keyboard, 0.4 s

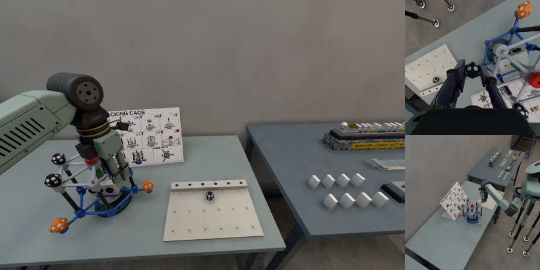R -252 338 301, 1 100 0, -92 1 39, 30. Base. Camera 580, 0 55 83, 100 0 0

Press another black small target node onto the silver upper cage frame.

> a59 r22 s9 e4 x30
